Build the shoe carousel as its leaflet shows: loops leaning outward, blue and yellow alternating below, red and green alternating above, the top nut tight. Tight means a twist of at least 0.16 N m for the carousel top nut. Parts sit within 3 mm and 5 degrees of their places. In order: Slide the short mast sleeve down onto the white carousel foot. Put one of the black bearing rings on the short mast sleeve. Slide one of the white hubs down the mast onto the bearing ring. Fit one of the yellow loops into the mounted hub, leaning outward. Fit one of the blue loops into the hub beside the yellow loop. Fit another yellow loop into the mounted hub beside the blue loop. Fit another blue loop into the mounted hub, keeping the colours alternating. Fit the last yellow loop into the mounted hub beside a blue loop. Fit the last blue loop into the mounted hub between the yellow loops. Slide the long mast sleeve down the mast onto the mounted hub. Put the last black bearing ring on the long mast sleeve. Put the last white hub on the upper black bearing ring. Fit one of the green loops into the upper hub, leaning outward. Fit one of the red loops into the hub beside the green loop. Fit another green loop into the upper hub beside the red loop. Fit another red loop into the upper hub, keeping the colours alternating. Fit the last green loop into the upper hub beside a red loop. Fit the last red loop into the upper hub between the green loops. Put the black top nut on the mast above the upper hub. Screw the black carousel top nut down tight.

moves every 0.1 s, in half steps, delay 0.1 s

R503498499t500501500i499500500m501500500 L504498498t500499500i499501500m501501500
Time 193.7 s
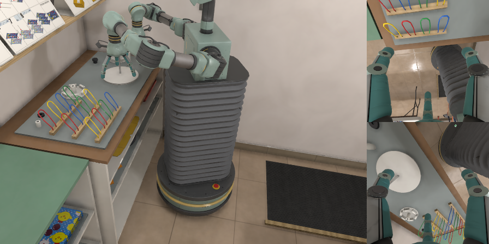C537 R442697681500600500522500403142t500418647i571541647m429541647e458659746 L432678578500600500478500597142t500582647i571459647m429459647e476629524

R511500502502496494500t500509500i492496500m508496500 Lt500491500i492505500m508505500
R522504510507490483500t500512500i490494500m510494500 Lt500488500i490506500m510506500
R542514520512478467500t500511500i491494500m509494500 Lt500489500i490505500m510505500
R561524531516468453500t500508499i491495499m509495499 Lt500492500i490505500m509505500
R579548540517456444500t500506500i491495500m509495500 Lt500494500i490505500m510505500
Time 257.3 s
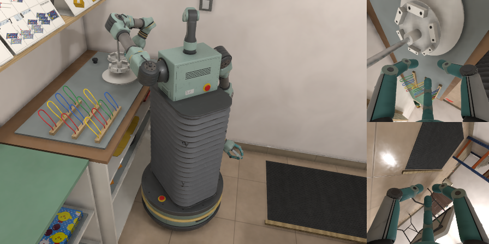C537 R616858631578557474556418489022t500481646i516510647m484510647e582762674 L428715693452585477576553537046t500531646i527484647m473484646e418647650

R499434497e503440507 L499434497e502442501
R499430497e503436509 L501430498e504438501
R500432500e503438507 L501432498e503440502
R500436500e499440504 L499436497e503442502
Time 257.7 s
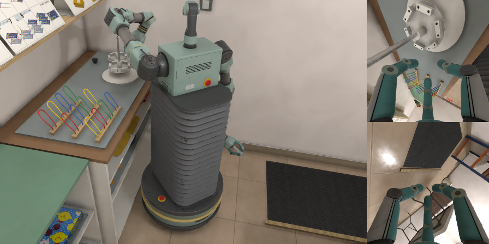C537 R616849631578557474556418489022t500481646i516510647m484510647e583754674 L428705693452585477576553538046t500531646i527484647m473484646e418639650

R500440500e499442502 L499440497e501444503
R501442498e498444499 L499442497e501446503
R499442497e498442499 L499442497e501446503
R499442497e498442499 L499442497e501446503
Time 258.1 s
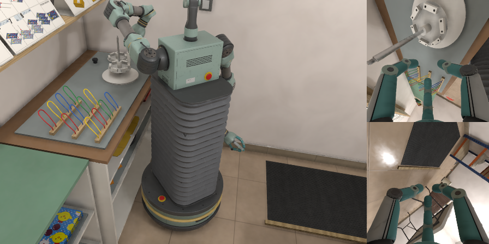C537 R616839631578557474556418489022t500481646i516510647m484510647e583742675 L428695693452585477576553537046t500531646i527484647m473484646e418628650

R498442499e497444498 L499442497e501446503
R498450499e494448491 L499452497e499452504
R498464499e493460488 L499466497e499466504
R499480497e494478491
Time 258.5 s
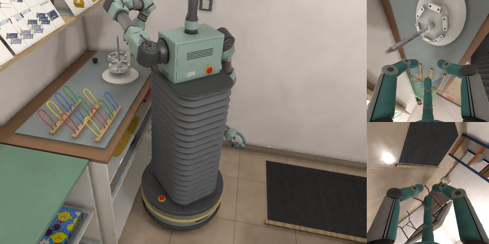C537 R616831631578557474556418489022t500481646i516510647m484510647e583736674 L428688693452585477576553538046t500531646i527484647m473484646e418622650

hold
hold
hold
hold
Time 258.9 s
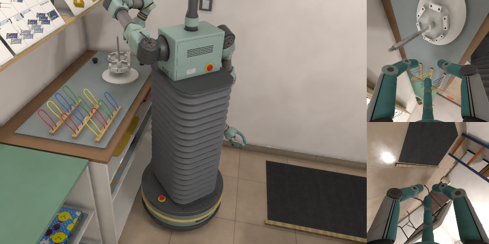C537 R616830631578557474556418489022t500481646i516510647m484510647e582733673 L428687693452585477576553537046t500531646i527484647m473484646e418619650

B500500501
B501499507
B501498519
B502497534
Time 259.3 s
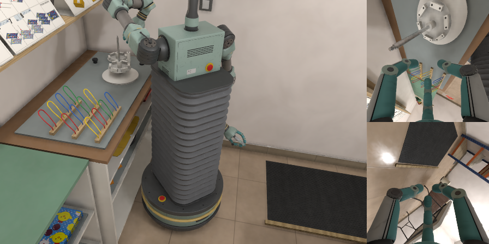C537 R615830632578557475556418490022t500481646i516510647m484510647e582733674 L427687692453585476575553538046t500531646i527484647m473484646e418619650

B503495547
B504494558
R500498500 B505493567
B506493574
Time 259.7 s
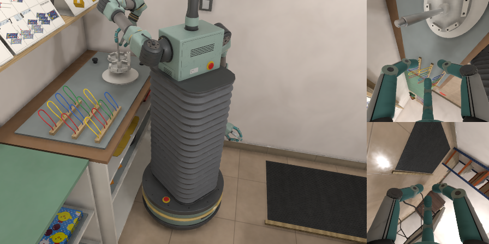C537 R611830648581557486557418498022t500481646i516510647m484510647e573733683 L416687680456585470569553549046t500531646i527484647m473484646e413619639

B506492578
B506492580
B506492579
B505492576
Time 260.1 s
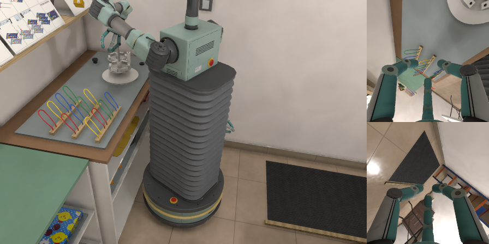C537 R599830671582557504556418511022t500481646i516510647m484510647e555733696 L402687659464585461557553563046t500531646i527484647m473484646e409619618

B505493570
B504494561
B504495551
B503496539
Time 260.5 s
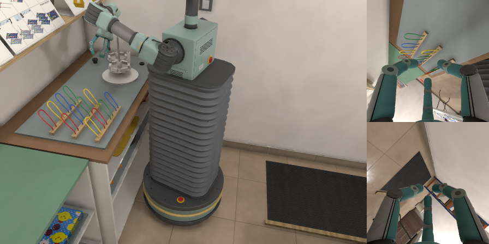C537 R585830688580557520553418521022t500481646i516510647m484510647e536733705 L394687639472585455544553573046t500531646i527484647m473484646e408619599

B502497526
hold
hold
hold
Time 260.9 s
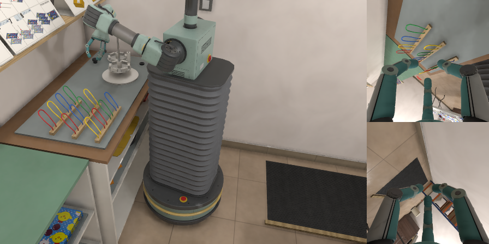C537 R580830693578557525552418524022t500481646i516510647m484510647e528733707 L392687632475585453539553575046t500531646i527484647m473484646e410619591

hold
hold
L493502488502514489500t500497500i496502499m502501500
L486506477507532478500t500489500i490506499m509506500
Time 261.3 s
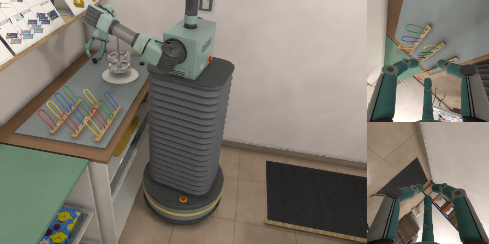C537 R580830693578557525552418524022t500481646i516510647m484510647e528733707 L392687632475585453539553575046t500531646i527485647m473484646e410619592

L475518457514558461500t500498500i496502499m503502500
L465528441518578450500t500493498i490506497m510506497
L456542428523596446500t500496500i496502500m504502500
L451554422526606445500t500496501i498501501
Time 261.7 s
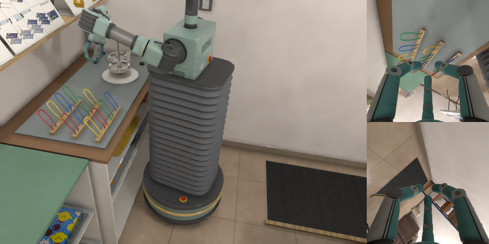C537 R580830693578557525552418524022t500481646i516510647m484510647e528733707 L388690627481592465569538562028t500523646i518490645m481489645e406621581

L447568420528614449500t500500501i502499501m499499501
L449576421531614456500t500495498i493504497m507504497
L455584430530604465500t500499500i500500501m501501500
L465586441528586475500t500495498i495503498m505503498
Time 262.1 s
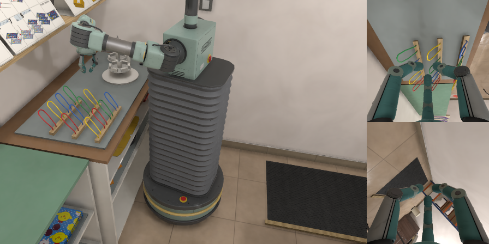C537 R580830693578557525552418524022t500481646i516510647m484510647e528733707 L380701616493599487599509514020t500519646i515491645m484491645e402629559

L476582460522560485500t500492497i491505496m509505496
L488574478t500502501i502499501m498499502
L497550491507516497500m495497503
hold
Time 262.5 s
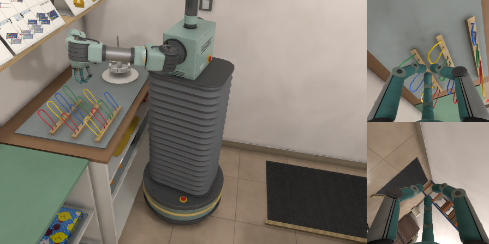C537 R580830693578557525552418524022t500481646i516510647m484510647e528733707 L376714610500600500599500483014t500516645i512493644m487493645e402639546

hold
hold
hold
hold
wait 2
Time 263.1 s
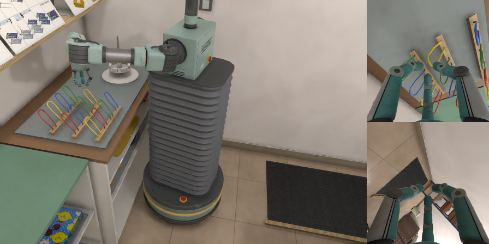C537 R580830693578557525552418524022t500481646i516510647m484510647e528733707 L376716610500600500598500481024t500520647i517490646m483490647e402642546

hold
hold
L502496501
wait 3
L502516497
L503534492
L501550491
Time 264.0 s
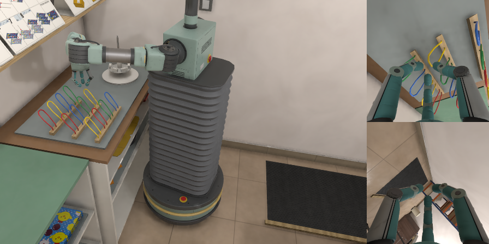C537 R580830693578557525552418524022t500481646i516510647m484510647e528733707 L376718610500600500598500481024t500520647i517490646m483490647e402643546

L502550494500502500500
L502534497
L503520499
hold
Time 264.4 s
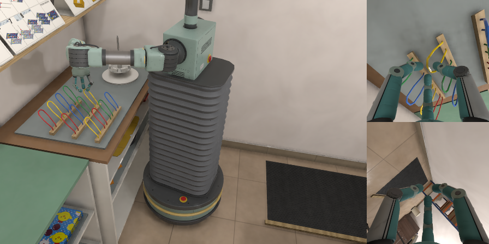C537 R580830693578557525552418524022t500481646i516510647m484510647e528733707 L376724609500600500598500481024t500520647i517490646m483490647e401646546

hold
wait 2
Lt500495500i496502500m504503500
L501498498
L501500498t500495500i496502500m505503500
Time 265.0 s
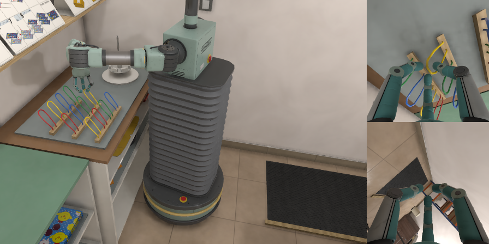C537 R580830693578557525552418524022t500481646i516510647m484510647e528733707 L376725609500600500598500480020t500518647i515491647m484491647e401647546

Lt500495500i496503500m505502500e499510502
L503502499t500495500i496503500m505502500
Lt500495500i496503500m505503500
L503500499t500495500i495502500m505503500
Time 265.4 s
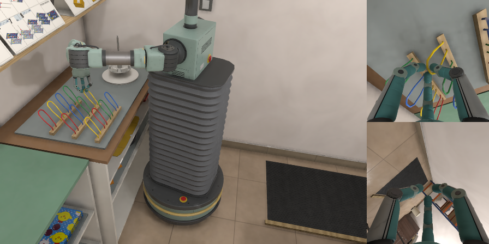C537 R580830693578557525552418524022t500481646i516510647m484510647e528733707 L376725609500600500598500480008t500512647i511494647m490494647e401648546

Lt500500499i495503500m505503500
L504482498t500498499i498501499m502501499
L511464498t500495497i495503496m505503496
L529444495t500493497i494504495m507504495
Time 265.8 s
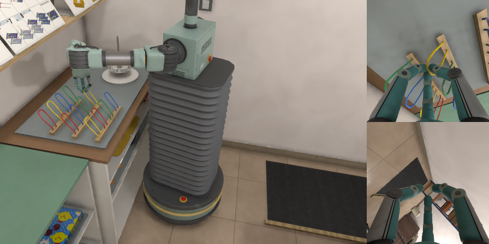C537 R580830693578557525552418524022t500481646i516510647m484510647e528733707 L376726609500600500598500480002t500511647i508496647m493496648e401648546

L553432496499494502500
L565424514500480500500t500495498
L567420539500460500500
L565424576500432500500t500502501i497501501m502501501
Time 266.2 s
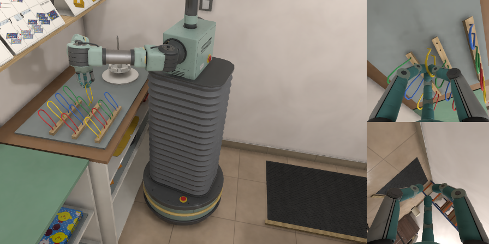C537 R580830693578557525552418524022t500481646i516510647m484510647e528733707 L382717609500600500599500483000t500508646i507497645m494497646e402643543

L563432608500408500500
L564442633500390500500
L564450643500378500500t500495498i495502497m506503496
L567456646501372498500t500491497i492504495m509505494
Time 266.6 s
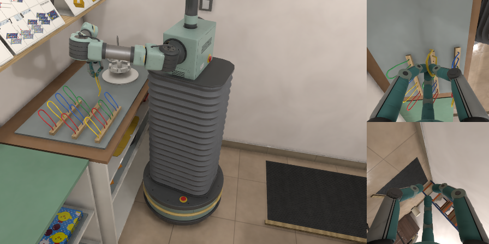C537 R580830693578557525552418524022t500481646i516510647m484510647e528733707 L391706623499600500597501524001t500510647i507497648m493497648e401638553

L567458649501370498500t500492497
L566458648501368498500
L566458648500368500500
L566458648502368501500e533506651
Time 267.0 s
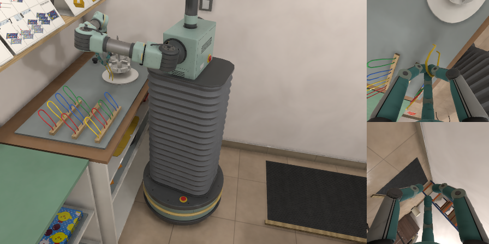C537 R580830693578557525552418524022t500481646i516510647m484510647e528733707 L401700645500600500561500579000t500508647i506497647m494497647e401638575

L568460648502368501500e543508653
L567466646502372501500
L566474644502378501500
L557484628502394501500
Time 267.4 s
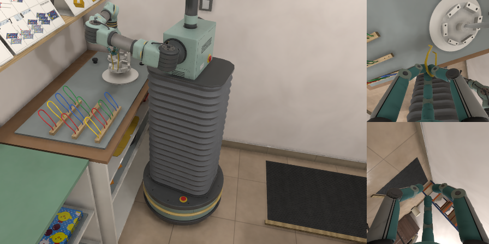C537 R580830693578557525552418524022t500481646i516510647m484510647e528733707 L411694669500600500496500600000t500508647i506497647m494497647e407638599

L547494607502414501500
L525512579500442500500
L507528555502466501500
L496536531
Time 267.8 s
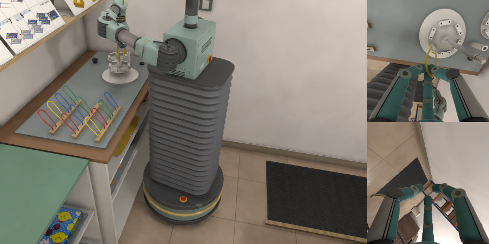C537 R580830693578557525552418524022t500481646i516510647m484510647e528733707 L419693688500600499446501584000t500508647i506497647m494497647e418640619

L495538516
L498526503
L500514500
hold
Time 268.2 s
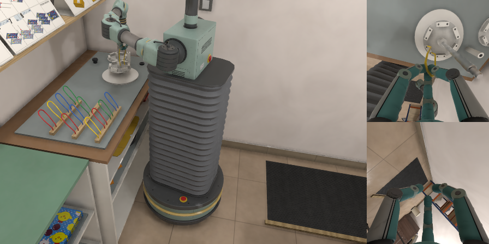C537 R580830693578557525552418524022t500481646i516510647m484510647e528733707 L418698691500600500442500582000t500508647i506497647m494497647e419643621

hold
hold
hold
hold
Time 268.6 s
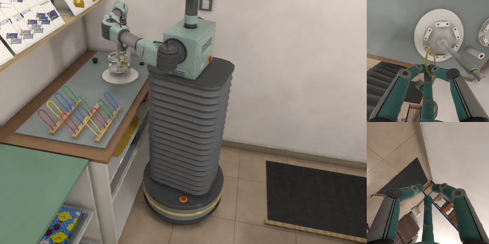C537 R580830693578557525552418524022t500481646i516510647m484510647e528733707 L418699692500600500443500582000t500508647i506497647m494497647e419644621

hold
L502496494
hold
hold
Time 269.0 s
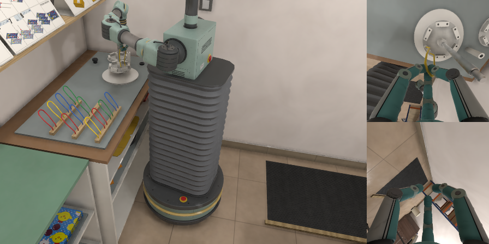C537 R580830693578557525552418524022t500481646i516510647m484510647e528733707 L418699691500600500443500582000t500508647i506497647m494497647e419644621

L501498496
hold
hold
hold
